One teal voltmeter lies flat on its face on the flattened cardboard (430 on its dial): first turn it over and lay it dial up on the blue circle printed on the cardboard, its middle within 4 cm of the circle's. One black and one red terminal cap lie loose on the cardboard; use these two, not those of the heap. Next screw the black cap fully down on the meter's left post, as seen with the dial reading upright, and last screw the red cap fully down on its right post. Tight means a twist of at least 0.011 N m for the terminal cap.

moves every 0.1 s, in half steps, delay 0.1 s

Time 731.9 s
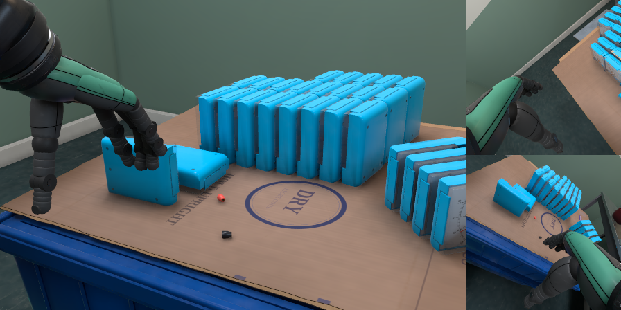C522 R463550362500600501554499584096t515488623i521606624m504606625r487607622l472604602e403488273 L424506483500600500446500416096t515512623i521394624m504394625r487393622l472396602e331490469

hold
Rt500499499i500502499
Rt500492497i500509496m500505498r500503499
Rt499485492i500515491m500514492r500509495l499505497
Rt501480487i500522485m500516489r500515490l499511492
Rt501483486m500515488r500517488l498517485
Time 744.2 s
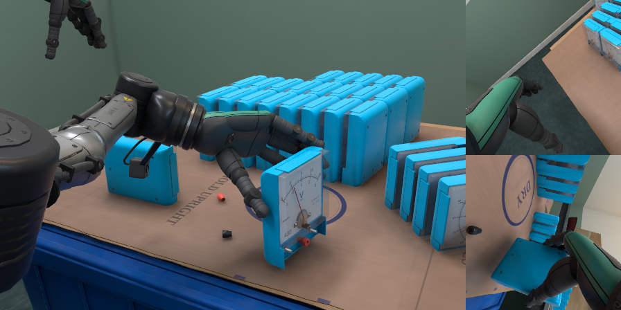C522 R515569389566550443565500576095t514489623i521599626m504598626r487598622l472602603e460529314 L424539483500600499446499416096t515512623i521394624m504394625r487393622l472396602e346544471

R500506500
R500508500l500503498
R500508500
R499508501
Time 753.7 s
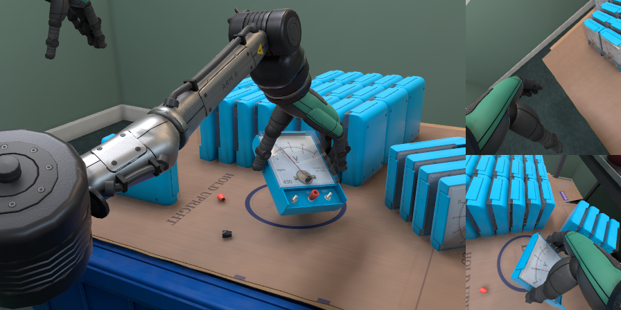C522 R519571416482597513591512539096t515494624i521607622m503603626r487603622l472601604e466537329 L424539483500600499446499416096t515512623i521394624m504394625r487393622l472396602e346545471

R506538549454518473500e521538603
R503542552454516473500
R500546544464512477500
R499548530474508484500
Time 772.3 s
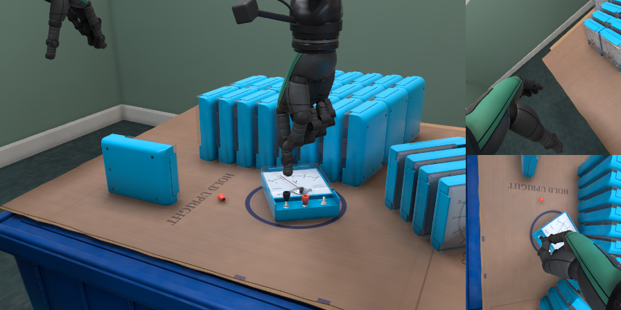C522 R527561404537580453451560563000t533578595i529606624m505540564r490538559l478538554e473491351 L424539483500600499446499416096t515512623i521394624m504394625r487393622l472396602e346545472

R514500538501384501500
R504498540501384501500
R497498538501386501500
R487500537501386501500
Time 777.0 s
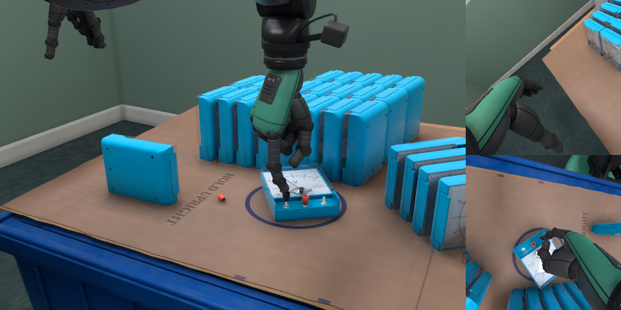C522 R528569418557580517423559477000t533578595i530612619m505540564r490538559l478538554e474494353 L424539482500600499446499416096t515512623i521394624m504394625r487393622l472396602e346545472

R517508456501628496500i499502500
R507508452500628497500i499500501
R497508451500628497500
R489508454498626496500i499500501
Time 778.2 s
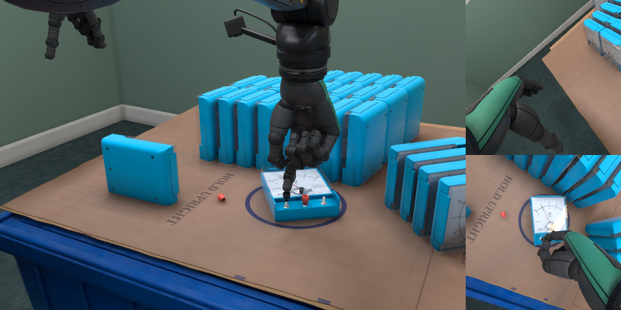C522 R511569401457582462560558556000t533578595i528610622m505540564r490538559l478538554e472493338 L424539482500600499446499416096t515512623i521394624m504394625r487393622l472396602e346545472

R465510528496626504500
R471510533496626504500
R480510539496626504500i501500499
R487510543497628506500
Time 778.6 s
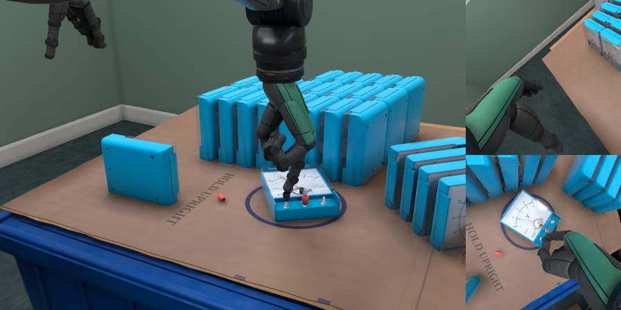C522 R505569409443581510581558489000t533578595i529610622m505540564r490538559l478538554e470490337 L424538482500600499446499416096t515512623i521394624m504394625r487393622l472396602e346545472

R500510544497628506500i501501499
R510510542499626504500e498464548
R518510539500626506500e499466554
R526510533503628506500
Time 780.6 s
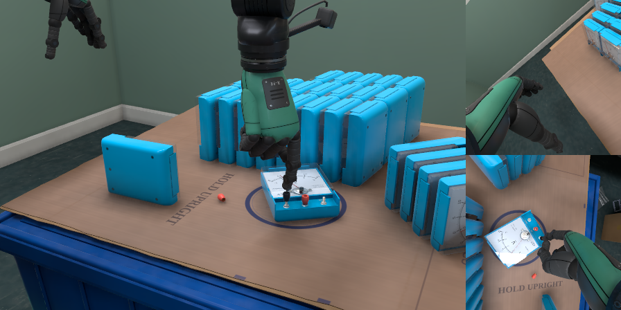C522 R507567417460580545554560441000t533578595i529610621m505540564r490538559l478538554e470485341 L424539483500600499446499416096t515512623i521394624m504394625r487393622l472396602e346545472

R492500456500374500500
R500500456500374500500
R510502457500374500500
R517502461500372500500
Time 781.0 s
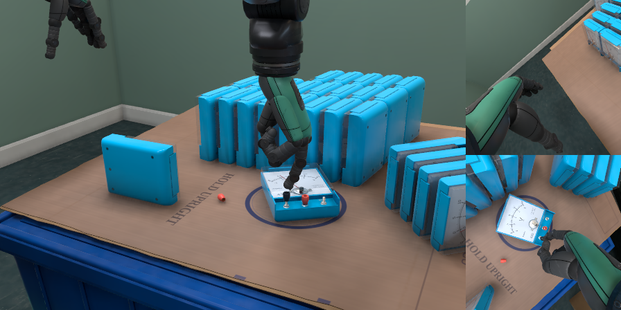C522 R506567407440580497580560505000t533578595i529610621m505540564r490538559l478538554e471491336 L424538483500600499446499416096t515512623i521394624m504394625r487393622l472396602e346545472

R526500467500372500500
R532500472500374500500
R539500482500374500500
R542500490500374500500
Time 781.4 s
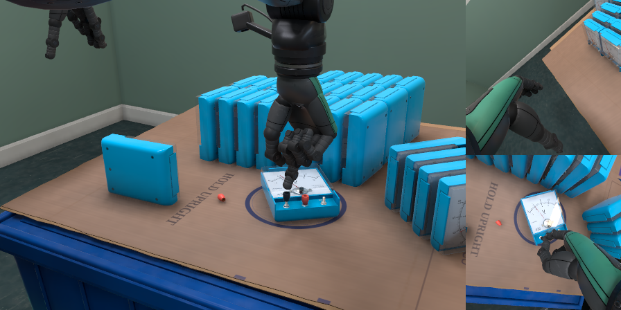C522 R513567399465580451547560565000t533578595i529610621m505540564r490538559l478538554e472493341 L424538483500600499446499416096t515512623i521394624m504394625r487393622l472396602e346545472

R542502502500374500500
R541502509501374501500
R539500517501374501500
R535500525503374500500
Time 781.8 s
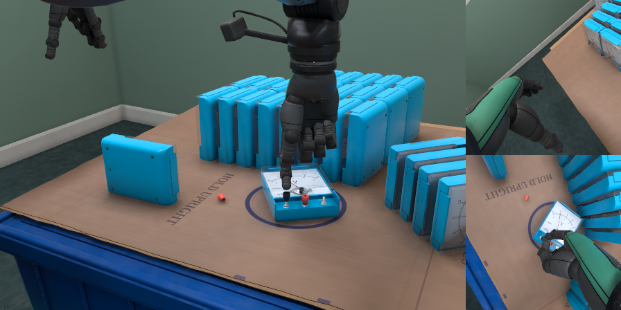C522 R525568401522580444470560574000t533578595i529610621m505540564r490538559l478538554e474493348 L424539483500600499446499416096t515512623i521394624m504394625r487393622l472396602e346545472

R526500533501372499500
R518500539500372500500
R510500542500374500500
R501500542501374501500
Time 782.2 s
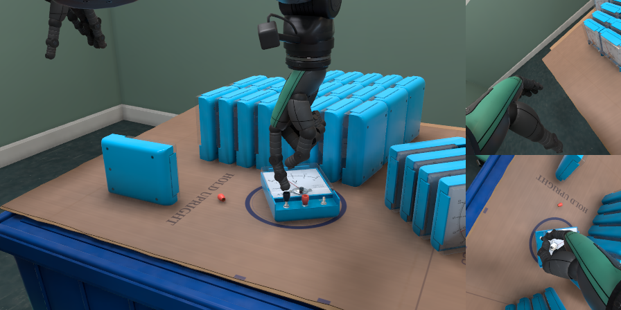C522 R530568411558580483424560523000t533578595i529610621m505540564r490538559l478538554e474494353 L424539483500600499446499416096t515512623i521394624m504394625r487393622l472396602e346545472

R490500540501374501500
R483500539500374500500
R473500535500374500500
R468500528500382500500
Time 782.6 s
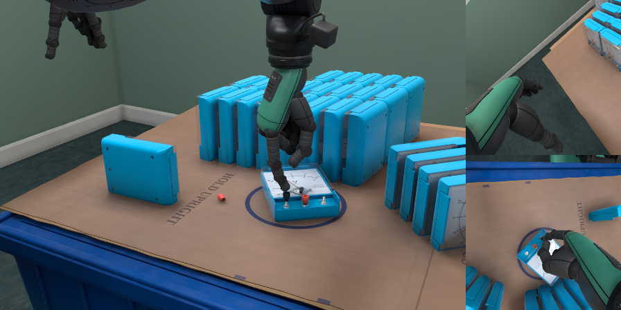C522 R526568420553580529430560462000t533578595i529610621m505540564r490538559l478538554e474495351 L424539483500600499446499416096t515512623i521394624m504394625r487393622l472396602e346545472

R478498515500424500500
R492500506500470500500
R499500501
hold
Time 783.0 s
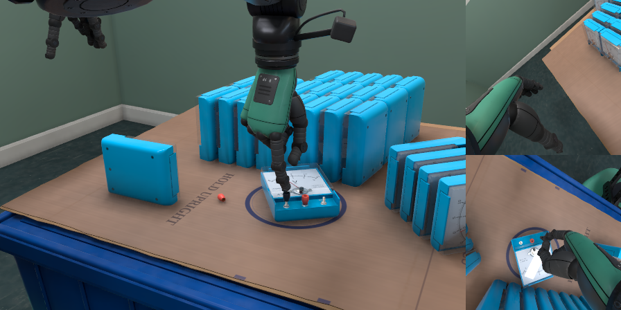C522 R523568422541580545447561441000t533578595i529610621m505540564r490538559l478538554e474495349 L424539483500600499446499416096t515512623i521394624m504394625r487393622l472396602e346545472

R500500500
R501506501
R504510501500508500500
R517508491500550500500
R529508478500596500500
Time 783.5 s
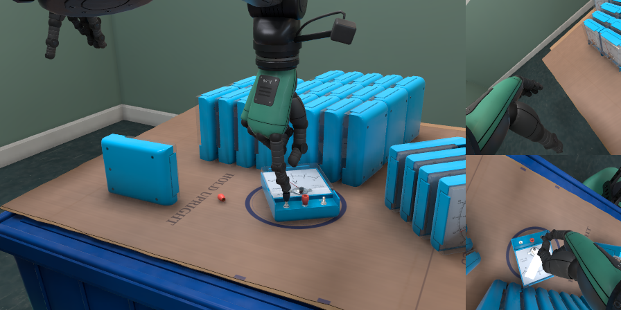C522 R524569422546580539439560448000t533578595i529609621m505540564r490538559l478538554e474495350 L424538482500600499446499416096t515512623i521394624m504394625r487393622l472396602e346545472

R532508467501620499500i500501500
R526508461501626499500i500501500
R517506456501628499500
R509506453500628497500i500503499
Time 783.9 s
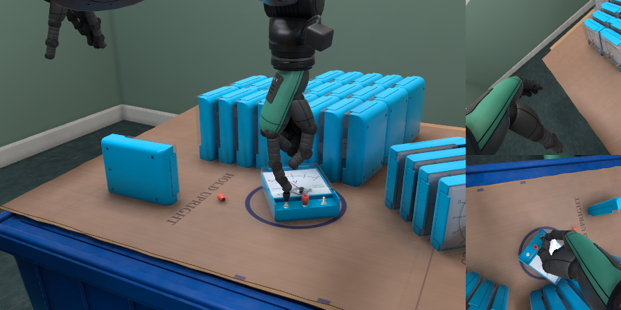C522 R529569414560580498420560504000t533578595i529607622m505540564r490538559l478538554e475494354 L424539483500600499446499416096t515512623i521394624m504394625r487393622l472396602e346545472

R499506452500628497500
R487506452500628497500i501504499
R478506457499628499500i501505499
R468506464497628497500i501505498
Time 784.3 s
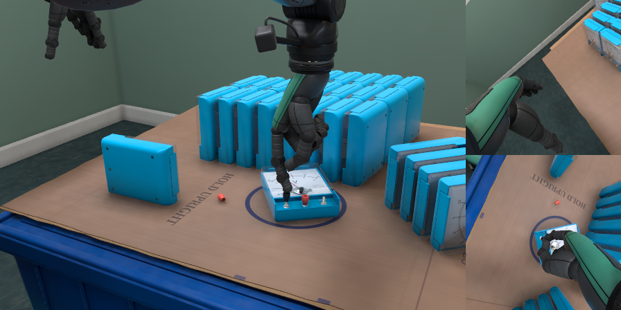C522 R527569404535581453452559565000t533578595i528607622m505540564r490538559l478538554e474494350 L424539483500600499446499416096t515512623i521394624m504394625r487393622l472396602e346545472

R461508471497628497500i501505498e495492468
R456508480496628499500i502505498
R454508490497628500500
R453508500497628500500i502505498
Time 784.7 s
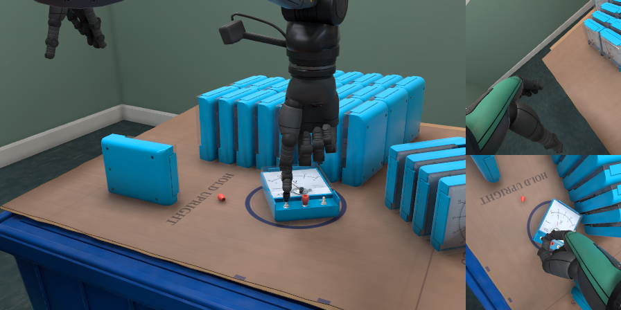C522 R517569399485581444521559578000t533578595i528610622m505540564r490538559l478538554e473493342 L424538482500600499446499416096t515512623i521394624m504394625r487393622l472396602e346545471

R455508512496628502500
R458508521496628502500
R465508528496628502500
R473508535497628503500e494478503
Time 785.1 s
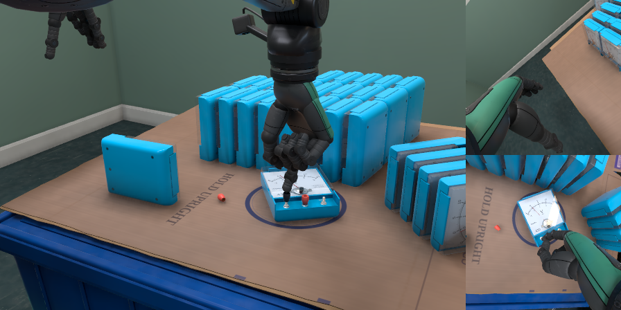C522 R507569403446581478574558533000t533578595i529611621m505540564r490538559l478538554e471493336 L424539483500600499446499416096t515512623i521394624m504394625r487393622l472396602e346545471

R481508540497628506500
R490508543497628506500i500502499
R501510542499628504500
R511510541499628504500
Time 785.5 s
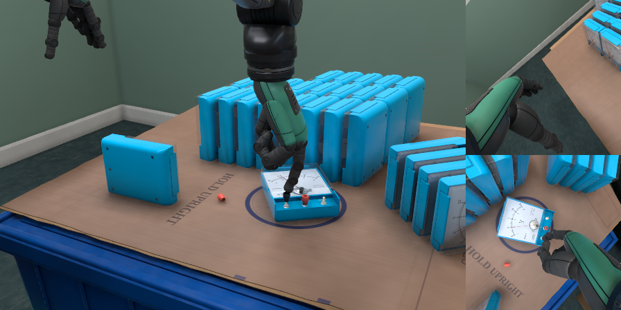C522 R505568415452581535568559456000t533578595i530612620m505540564r490538559l478538554e470486340 L424538482500600499446499416096t515512623i521394624m504394625r487393622l472396602e346545471

R521510536500628506500i499500500
R529510533500628506500e499472559
R535510525502628504500i498500500e497476561
R536510517503620503500i498500500e499484557
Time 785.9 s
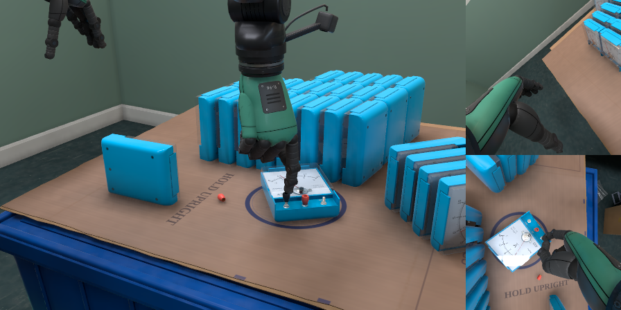C522 R512568422490580559517559421000t533578595i530612620m505540564r490538559l478538554e469480351 L424538482500600499446499416096t515512623i521394624m504394625r487393622l472396602e346545472

R526510508503578503500
R511510503504532504500i499500500
hold
R500508500i499501500
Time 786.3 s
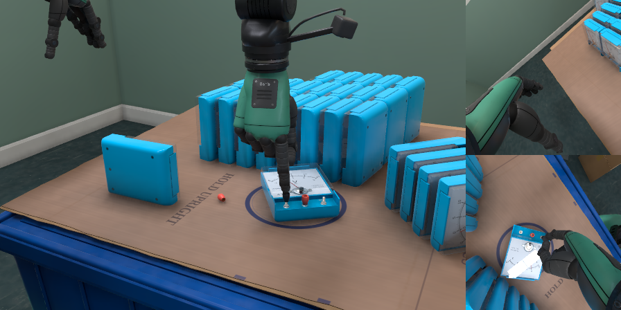C522 R517569424516580558480560422000t533578595i529609621m505540564r490538559l478538554e469479356 L424538482500600499446499416096t515512623i521394624m504394625r487393622l472396602e346545472

Ri499501500
Ri499502500
R499498499
R496490496503494500500i499503499
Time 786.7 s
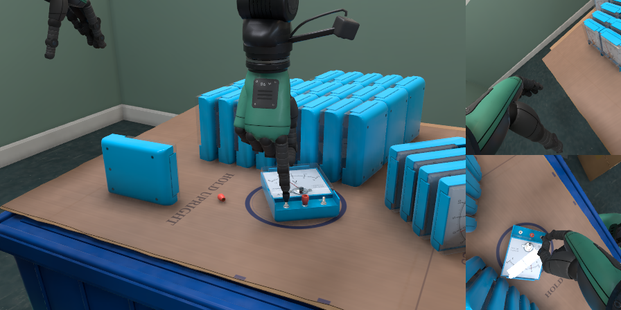C522 R517568424516580558480560422000t533578595i528609622m505540564r490538559l478538554e469479356 L424539483500600499446499416096t515512623i521394624m504394625r487393622l472396602e346545472

R483490492503452500500
R469490487503406500500i501500500
R463496478501380501500
R467498471500374500500
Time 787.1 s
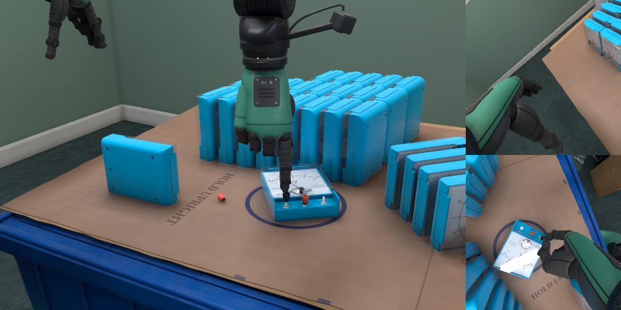C522 R510567421483580558523561424000t533578595i529611621m505540564r490538559l478538554e469482346 L424538482500600499446499416096t515512623i521394624m504394625r487393622l472396602e346545472

R474500467500374500500i500499500
R481500462500374500500e502528463
R490500458500374500500e504526476
R500502456500374500500
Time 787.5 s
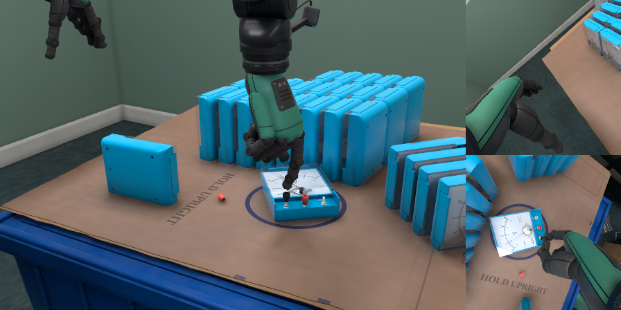C522 R505567412445580524574560470000t533578595i529610621m505540564r490538559l478538554e470488338 L424538483500600499446499416096t515512623i521394624m504394625r487393622l472396602e346545472

R510502457500374500500
R519502460499374501500
R526500467500374500500
R533500474500372500500
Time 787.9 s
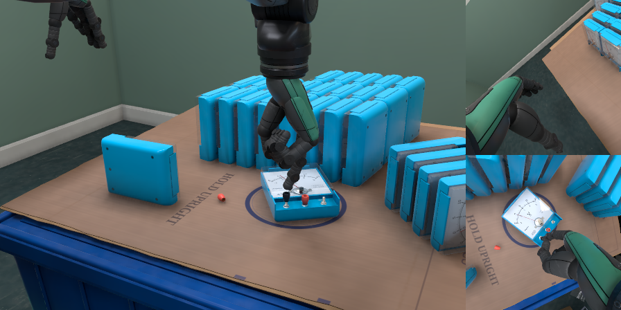C522 R509567402447580472570560539000t533578595i529610621m505540564r490538559l478538554e471492338 L424539483500600499446499416096t515512623i521394624m504394625r487393622l472396602e346545472

R539500482500372500500
R542500490500374500500
R542500499501374501500
R541500509501374501500
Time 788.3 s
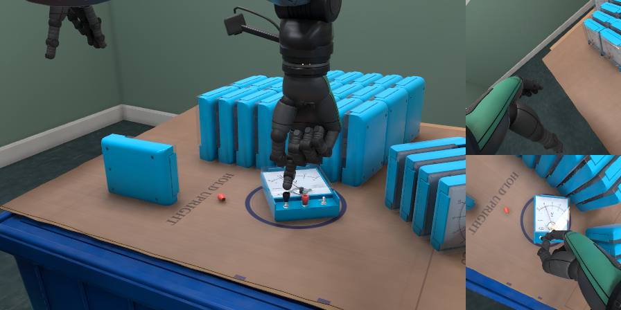C522 R517567399483580442523560577000t533578595i529610621m505540564r490538559l478538554e473492345 L424539483500600499446499416096t515512623i521394624m504394625r487393622l472396602e346545472

R537500519501374499500
R535500527501374499500
R528500535501374501500
R519502538501374501500
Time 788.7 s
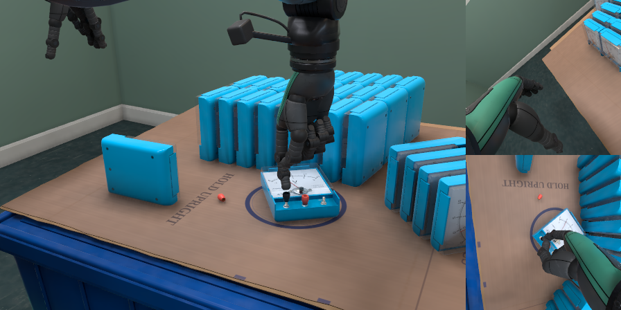C522 R527568404535580451455560566000t533578595i529610621m505540564r490538559l478538554e474493352 L424538483500600499446499416096t515512623i521394624m504394625r487393622l472396602e346545472

R508500541500372500500
R500500541500372500500
R490500543500374500500
R483500539501374501500
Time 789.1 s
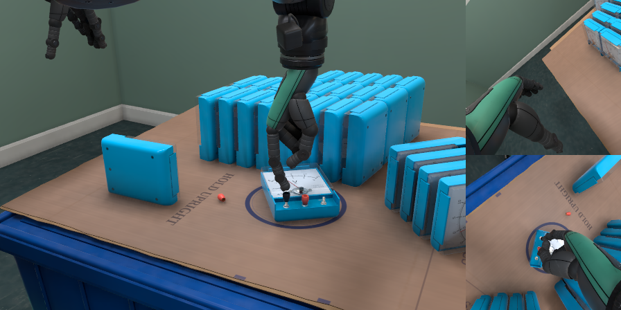C522 R529568415560580503420560496000t533578595i529610621m505540564r490538559l478538554e474494353 L424539483500600499446499416096t515512623i521394624m504394625r487393622l472396602e346545472

R474500533501374501500
R470500526500382500500
R476500516500424500500
R490498507500470500500
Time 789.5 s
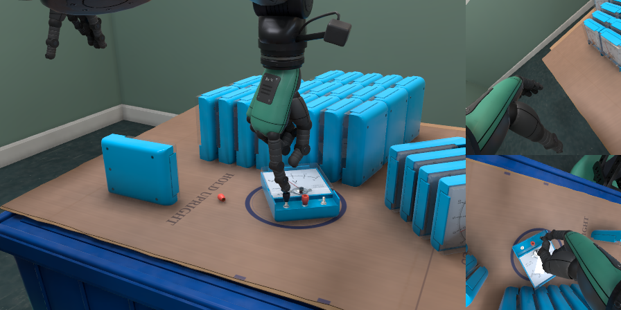C522 R523568422543579543444561444000t533578595i529610621m505540564r490538559l478538554e474495349 L424539483500600499446499416096t515512623i521394624m504394625r487393622l472396602e346545472

hold
hold
R500506500
R504512498500508500500
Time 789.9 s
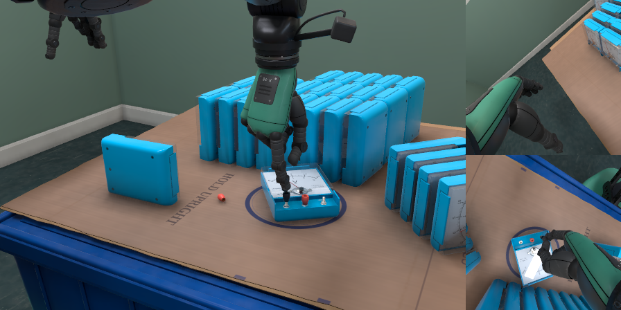C522 R523568423541579545447561441000t533578595i529610621m505540564r490538559l478538554e474495349 L424539483500600499446499416096t515512623i521394624m504394625r487393622l472396602e346545472

R517510491500550500500
R531508479500596500500
R532508469500622500500
R526508461501626499500i501502500
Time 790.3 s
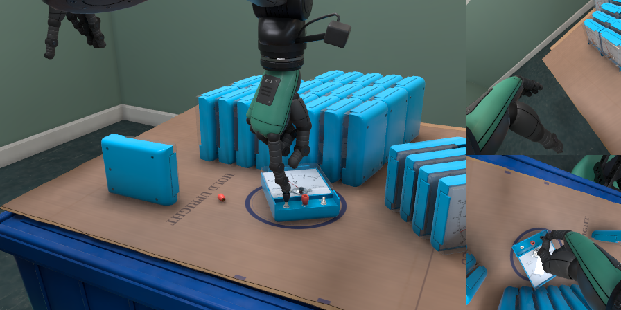C522 R528569418557580517423560477000t533578595i529608622m505540564r490538559l478538554e475494353 L424539483500600499446499416096t515512623i521394624m504394625r487393622l472396602e346545472

R517506456500628497500
R510506452500628497500i500504499
R497508451500628497500i500503499
R487508452500628497500
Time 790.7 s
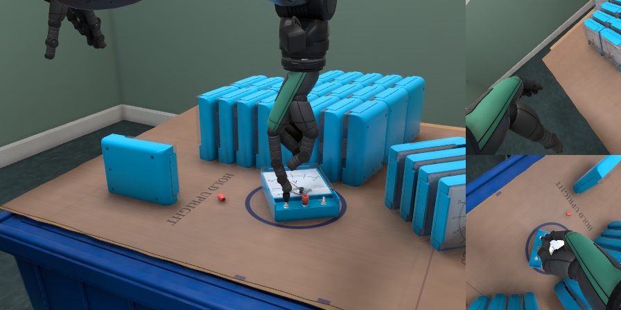C522 R529569407549581466434559546000t533578595i528607623m505540564r490538559l478538554e474494353 L424539483500600499446499416096t515512623i521394624m504394625r487393622l472396602e346545472

R476506458498628496500i501504498
R469506463497628497500
R463506473497628497500i502505498e493492466
R457506481497628500500i502505498e491492463
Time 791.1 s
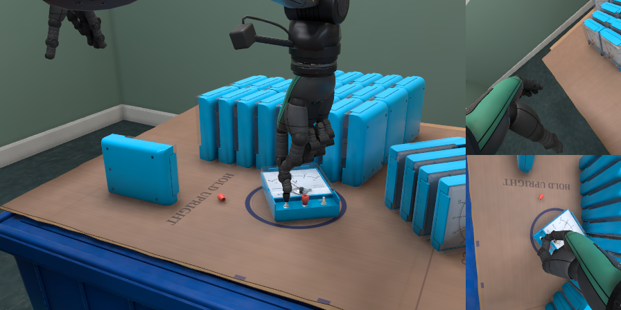C522 R523569400511581442486559580000t533578595i528608622m505540564r490538559l478538554e474493346 L424539483500600499446499416096t515512623i521394624m504394625r487393622l472396602e346545472

R453506491497628500500i502505498
R453508500497628500500
R455508512496628502500
R458508521496628502500
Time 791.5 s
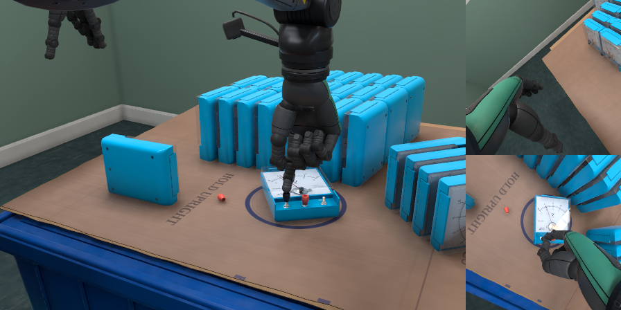C522 R512569400461582457553558562000t533578595i529610621m505540564r490538559l478538554e472493338 L424539483500600499446499416096t515512623i521394624m504394625r487393622l472396602e346545472

R464508529496626502500
R473508535497626503500e494478503
R483508539497628506500
R490506543497628506500i500502499
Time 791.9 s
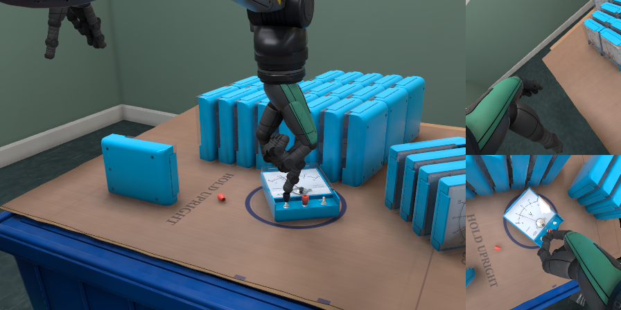C522 R505569408442581504581559499000t533578595i530612621m505540564r490538559l478538554e470490337 L424538482500600499446499416096t515512623i521394624m504394625r487393622l472396602e346545472

R501506542499628504500i499501500
R510506542499628504500
R521506536499628504500i498499500
R529508533500628503500i498499500
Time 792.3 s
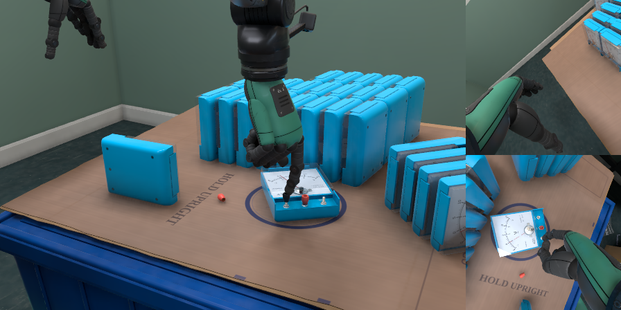C522 R507569419465580549549560437000t533578595i531613620m505540564r490538559l478538554e470483345 L424538482500600499446499416096t515512623i521394624m504394625r487393622l472396602e346545472

R535508525500628503500i497498501e499476559
R536506517502620504500i497499501e497480558
R524506509503578503500
R510506504503534503500i498499501
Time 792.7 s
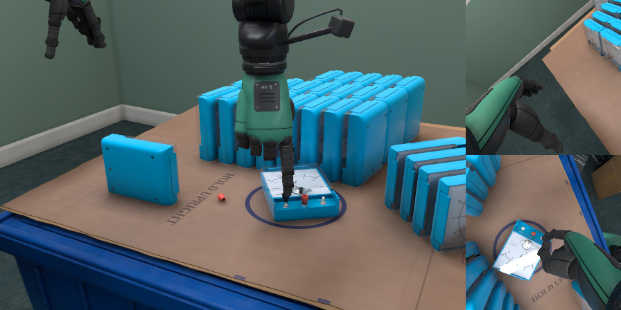C522 R516569424513580558485560421000t533578595i530611621m505540564r490538559l478538554e469479356 L424538482500600499446499416096t515512623i521394624m504394625r487393622l472396602e346545471

hold
Ri497498501
hold
R499498501
